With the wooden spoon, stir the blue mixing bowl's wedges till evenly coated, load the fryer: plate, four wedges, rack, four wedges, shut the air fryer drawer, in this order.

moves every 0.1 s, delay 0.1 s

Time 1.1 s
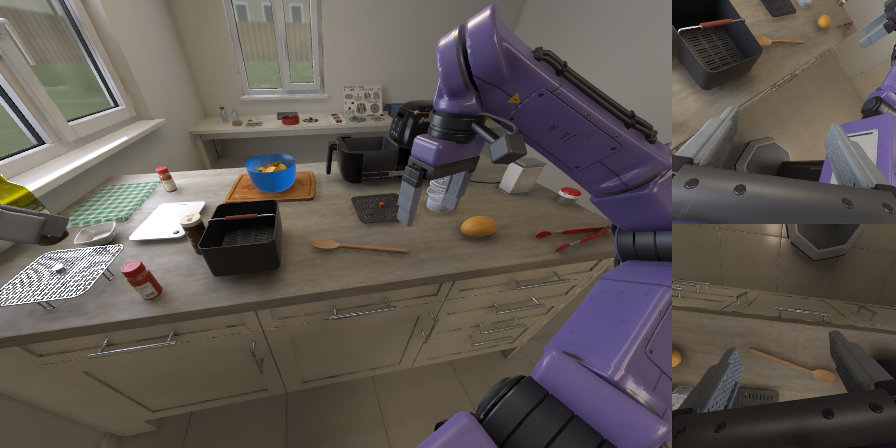C537 R542554331500600500410500456094e606543298 L413542307572560534565457438094e381539210 E473537

hold
R500498500 L500498500
R500494500e500494500 L500494500e500494500
R500487500e500487500 L500487500e500487500
R500480500e500480500 L500480500e500480500
R500474499e500475499 L500474499e500476500
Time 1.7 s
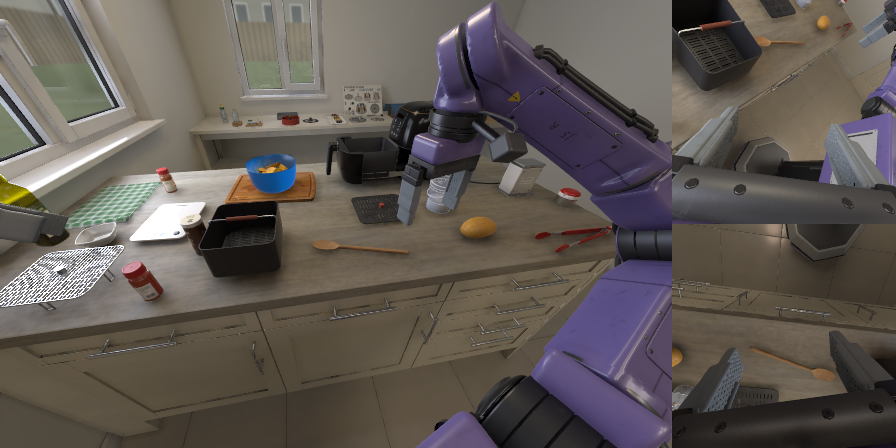C538 R542554332500600500410500456094e606542298 L413541307572560534565457438094e381538210 E473537

R500469499e499470498 L500469499e501472501
R500469500e499470498 L500469500e501472501
R500471500e499472499 L500471500e501473501
R500475500e500476500 L500476500e500475500
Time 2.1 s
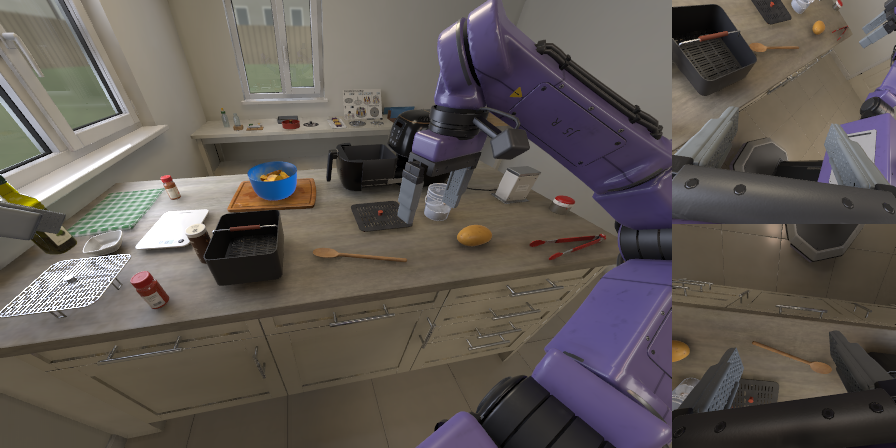C537 R542553332500600500410500456094e605540298 L413540307572560534565457438094e381537211 E473537

R500476500e500476500 L500476500e500476500
R500477500e501477500 L500477500e500476500
R500476500e500476500 L500476500e500476500
R500476500e500476500 L500476500e500476500
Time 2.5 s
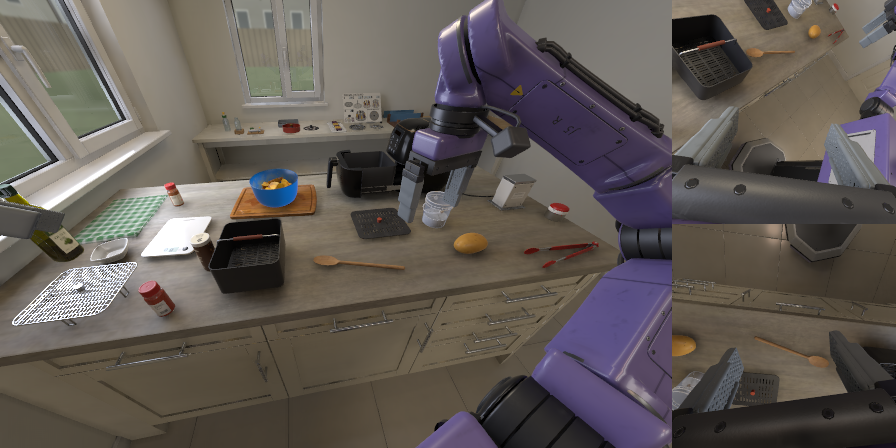C537 R542552331500600500410500456094e605540298 L413540307572560534565457438094e381537210 E473537

R500477500e501477500 L501477500e500476500
R500476500e500476500 L500476500e500476500
R500476500e500476500 L500476500e500476500
R500476500e500476500 L500476500e500476500
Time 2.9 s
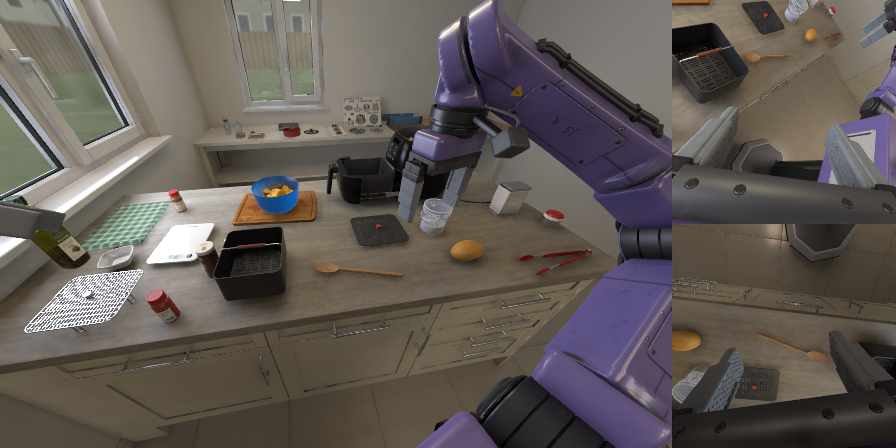C537 R542552332500600500410500456094e605541298 L413540307572560534565457438094e381538210 E473537

R500476499e500476500 L500476500e500476500
R500477499e501477500 L500477500e499476500
R501478500e501478501 L500478500e499476499
R501483500e502482503 L500483500e498479498
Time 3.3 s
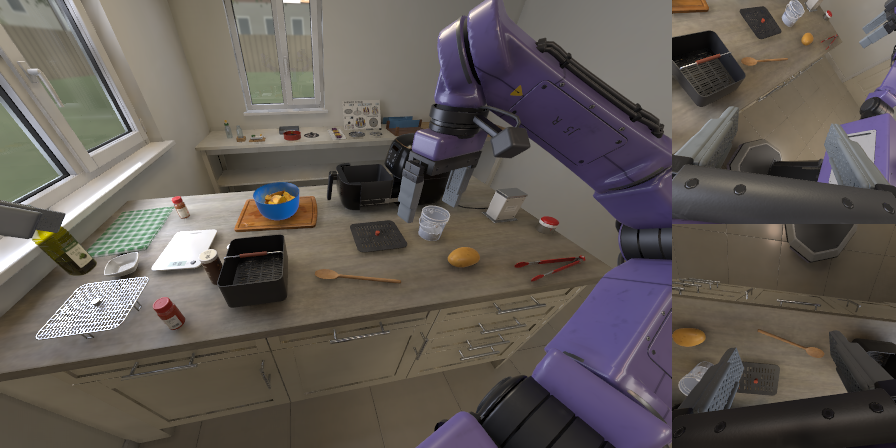C537 R542553331500600500410500456094e605541298 L413540307572560534565457438094e381537210 E473537

R500489500 L500489500e498487498
Le499494499
hold
hold
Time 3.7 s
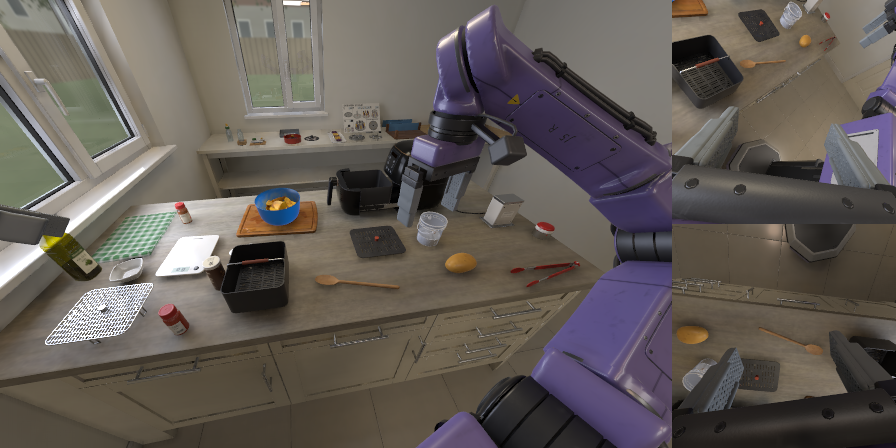C537 R542555331500600500410500456094e606543299 L413542307572560534565457438094e380539210 E473537

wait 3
R500500499
R498502499498499500500
R496504497497499501500
R494505496496498502500e499499501
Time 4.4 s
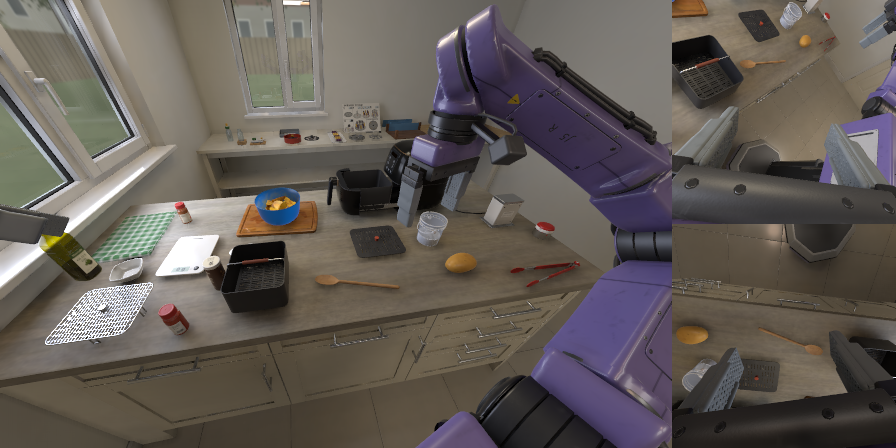C537 R541555331500600498411499455094e605543299 L413542307572560534565457438094e381539210 E473537

R492506495495498502500e499499500
R489508494493497503500e498498501
R487510493492497504500e497499502
R484511493492496505500e497499503
